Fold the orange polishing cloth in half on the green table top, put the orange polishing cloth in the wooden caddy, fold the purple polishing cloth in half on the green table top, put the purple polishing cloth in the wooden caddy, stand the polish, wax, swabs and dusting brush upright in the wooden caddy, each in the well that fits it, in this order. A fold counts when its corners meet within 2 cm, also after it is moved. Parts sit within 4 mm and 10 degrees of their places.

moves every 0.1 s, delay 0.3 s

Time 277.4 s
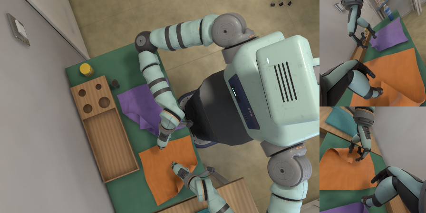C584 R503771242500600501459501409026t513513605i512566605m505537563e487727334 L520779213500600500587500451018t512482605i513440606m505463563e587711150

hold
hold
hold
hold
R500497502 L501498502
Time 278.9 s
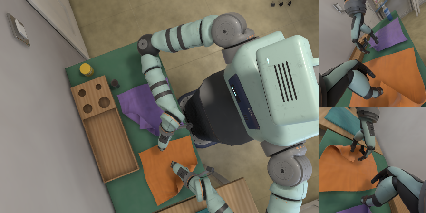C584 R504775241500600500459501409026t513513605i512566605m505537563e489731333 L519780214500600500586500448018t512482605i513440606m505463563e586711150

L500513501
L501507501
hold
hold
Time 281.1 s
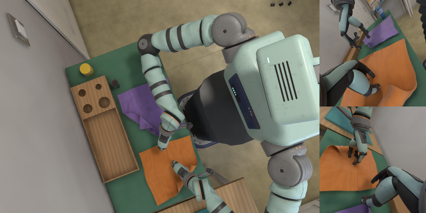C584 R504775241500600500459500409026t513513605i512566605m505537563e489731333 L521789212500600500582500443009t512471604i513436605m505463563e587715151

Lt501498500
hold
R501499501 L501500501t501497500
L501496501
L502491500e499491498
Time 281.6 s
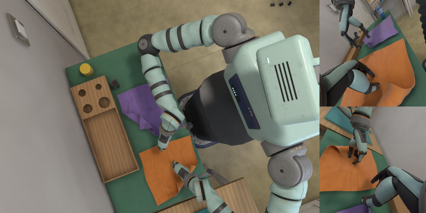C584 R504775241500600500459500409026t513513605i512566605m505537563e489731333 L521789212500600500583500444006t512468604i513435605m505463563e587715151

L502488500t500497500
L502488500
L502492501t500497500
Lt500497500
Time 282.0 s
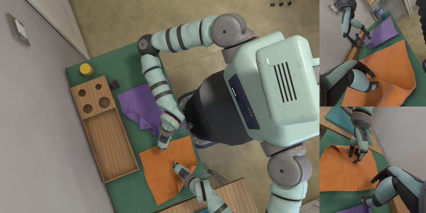C584 R504775241500600501459501409026t513513605i512566605m505537563e489731333 L521787211500600500583500444003t513465604i513435605m505463563e587713150

Lt500499500i500501500
Lt500497498i500506499m500500499
Lt500501500i500504500
Li500504500
Li500503500
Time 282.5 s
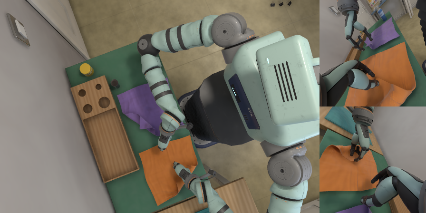C584 R504775241500600500459500409026t513513605i512566605m505537563e489731333 L522784211500600500583500444000t513462604i513436605m505463563e588711150

Li500504501m500500501
Li500503500
Li500504500
Li500506500
hold
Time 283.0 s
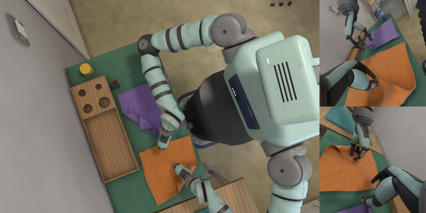C584 R504775241500600500459501409026t513513605i512566605m505537563e489731333 L522784211500600500583500444000t513463604i513442605m505463562e588711150

Li500505500
L499498502t500510500i500501500
L495495503t500516500i500494500
L493494504t500517500i500490500
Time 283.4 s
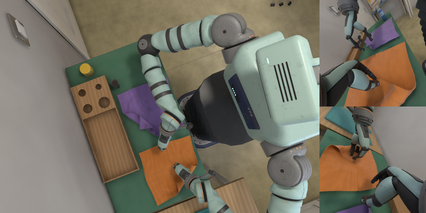C584 R504775241500600500459501409026t513513605i512566605m505537563e489731333 L522784211500600500583500444000t513463604i513447606m505463563e588711150

L496496503
hold
L501498501
hold
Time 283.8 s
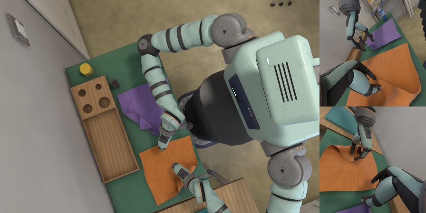C584 R504775241500600500459501409026t513513605i512566605m505537563e489731333 L520783212500600500583500444010t513476604i513444606m505463563e586711150

hold
L500503502502500503500
L499509502504500505500
L500513502503500504500
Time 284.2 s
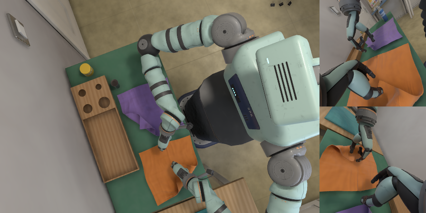C584 R504775241500600500459501409026t513513605i512566605m505537563e489731333 L520783212500600500583500444018t513482604i513439606m505463563e586710150

L501513501
L501507501
hold
L500502502
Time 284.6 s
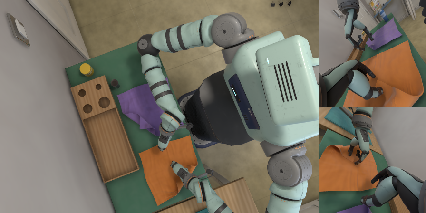C584 R504775241500600500459501409026t513513605i512566605m505537563e489731333 L519788213495600504582507444018t513482604i513439606m505463563e588714151

L500502501
Lt501501501
hold
hold
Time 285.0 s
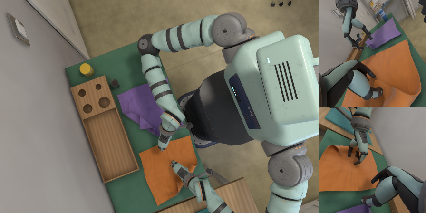C584 R504775241500600500459500409026t513513605i512566605m505537563e489731333 L519788213495600504582506444018t512482604i513439606m505463563e588716151

L501501500500500501500
L501500500t501497500i500503500
L502500500t500495500i499506500
L502500500t500495500
L502500500t500495500i500506500
L502500500t500495500i501507500
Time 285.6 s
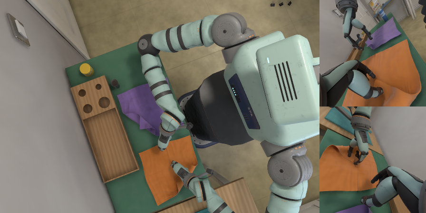C584 R504775241500600500459501409026t513513605i512566605m505537563e489731333 L519788213495600504582506444016t513481605i513441606m505463563e588716151

L502500500t500495500i501507500
L502500499t500494500i501507500
L503501499t500494500i501507500
Lt500493499i501507499
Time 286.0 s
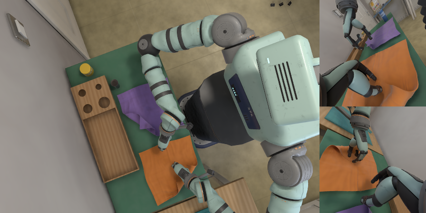C584 R504775241500600500459500409026t513513605i512566605m505537563e489731333 L520788212494600504582507444009t513477605i513448606m505463563e589715151

L502500500t500493499i501507498
L502501499t500493499i501506498
L503500499t500494500
Lt500499499
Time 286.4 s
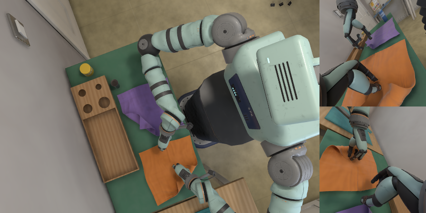C584 R504775241500600500459500409026t513513605i512566605m505537563e489731333 L521788212494600504582507444000t513472605i514456606m505463563e590715150

L502499501t500496499i500503499
L501498501t500491497i501509497m500500498
Lt501486495i502513495m500500497
L501498501
Lt501487495m500500497
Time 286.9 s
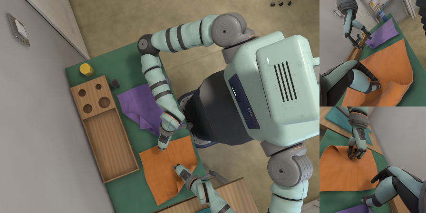C584 R504775241500600500459501409026t513513605i512566605m505537563e489731333 L522788211494600504582507444000t513469605i514457605m505463563e591714150

L501498501
L501493500i502512495m500500497
L502488500
L502488500m500500497
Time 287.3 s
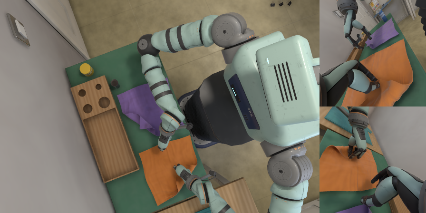C584 R504775241500600500459501409026t513513605i512566605m505537563e489731333 L522788211494600504582507444000t513467604i514459605m505463560e591714150

L502489501
Lm500500498
L501497501m500500498
hold
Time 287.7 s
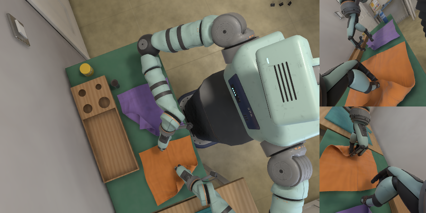C584 R504775241500600500459501409026t513513605i512566605m505537563e489731333 L522785211494600504582507444000t513467604i515459605m505463556e592711149

Lm500499498
hold
L502497500
L506491497499500498500
R501499500 L511485494498500497500
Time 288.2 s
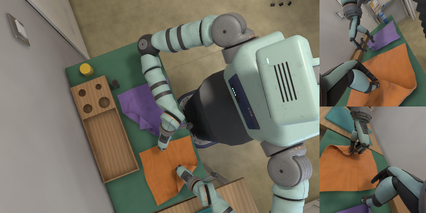C584 R504775241500600500459501409026t513513605i512566605m505537563e489731333 L522783211494600504582507444000t513467604i515459605m505462553e592710149

R504502493500498500500 L516484491499500500500
R508505484500497500500 L520485488502500504500
R513508475499496501500 L524489484506500508500
R515510469499494501500 L526494483508500511500
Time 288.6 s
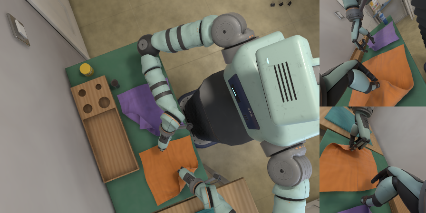C584 R504775240500600501459501409026t513513605i512566605m505537563e489731333 L526779208496600502582504444000t513467604i515459605m505462552e593706148

R515511468500494500500 L526501483509500513500
R514511471500495500500 L526508485509500513500
R509513481499496500500 L525513486508500512500
R505515491 L523515487508500511500
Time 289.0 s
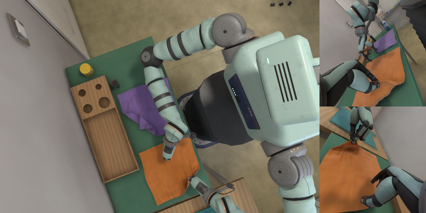C584 R509780228500600500466500406026t513513605i512566605m505537563e492734323 L536775201483598511581521445000t513467604i515459605m505462552e609697148

R502514498 L519515489506500510500t502487496
R500512500 L515514491505499508500
R501507501 L511514494504499506500
L509513496503500504500
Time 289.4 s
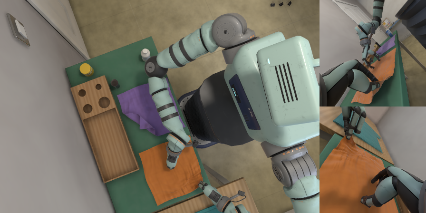C584 R513786221500600500470500404026t513513605i512566605m505537563e496737314 L545781195466591523575541448000t512467604i515459605m505462552e624700151

L506507498t501492497i501507497m500501502
Lt500500499i499497500m500502506
Lt500506500i498490500m500501506
Lt500507500i498490500m500501507
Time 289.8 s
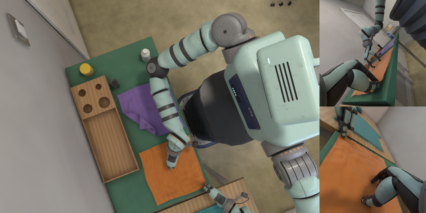C584 R513789221500600500470500404026t512513605i512566605m505537563e497739314 L550787192459587528572550451000t513467604i515459605m505462553e628706153

Lt501506500i499491500m500500502
Lt500503500i499496500m500500502
Li500499500m500500502
Lm500500502
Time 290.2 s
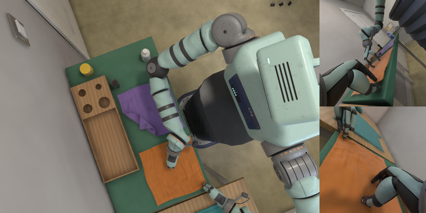C584 R513789221500600500470500404026t512513605i512566605m505537563e497739314 L550787192459587528572550451002t512471604i513450605m505464560e628706153

Lt500501501
hold
Rt501500499
Lt501502500
hold
Rt501500500
L500499502498500498500
L499499502496500494500t500502501
R500500502t501500501i501499501 L499499503493500490500
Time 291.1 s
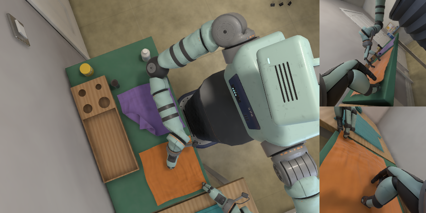C584 R513789221500600500470500404026t513513604i512566605m505537563e497739314 L550787192459587528572550451004t513472604i513448605m505464562e628706153

L498499503491500487500
L498500503491500486500
L499500503491500487500t501503501
L500499502492500489500t501504501
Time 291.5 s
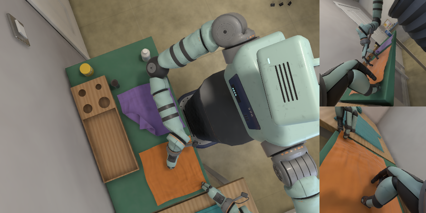C584 R513789221500600500470500404026t513513604i512566605m505537563e497739314 L550788192467592523576540448003t513472604i513448605m505464562e627703152

L503499500493500490500
L506499497495500492500t500504501
Ri500499499 L509499495496500494500
L510499495496501494500t500503500
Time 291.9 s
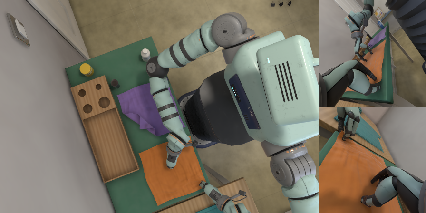C584 R512789221500600500470500404025t513513605i513566606m505537563e497739314 L549788193485598510581518445003t513472605i513448605m505464562e619697150

L510498495496501494500t500502500
Rt500499500 L508493497497500496500t500500499
Ri500501500 L507490499t500498499
L504492500500500499500
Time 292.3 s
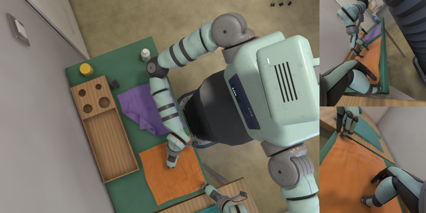C584 R513789221500600500470500404025t513513605i513565605m505537563e497739314 L553788190496600503582505444006t513475605i513448605m505464562e614691149

hold
hold
hold
R500489503i499501501 L498492502
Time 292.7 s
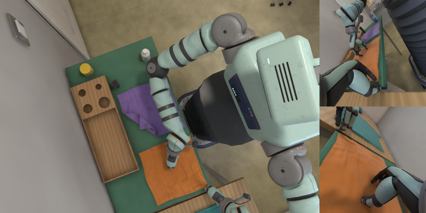C584 R513789221500600500470500404025t513513605i513565605m505537563e497739314 L556785188500600500583500444006t513474604i513448605m505464562e614686150

R500478505t500496500i499504501 L495485501500499500500t500504500i500496500
R501473507500505500500t500491500i500508500 L490482500500494500500t500509500i500490500
R500474510500511500500t500487500i500512500 L486482501500489500500t500514500i500485500
R501482510500515500500t500488500i500511500 L486488500499485500500t500517500i500483500
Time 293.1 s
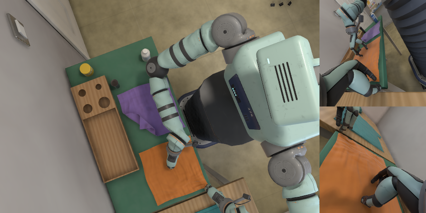C584 R512787221500600500470500405026t513513605i513566605m505537563e496738314 L555784188500600500583500444005t513474604i513448605m505464562e613684150

R501491509500517500500t500493500 L486493500499483500500t500519500i500482500
R501495509500517500500 L486495499500483500500t500515500i500486500
R500496509500517500500 L485495499500482501500
R500496509500517501500 L486495500500482501500
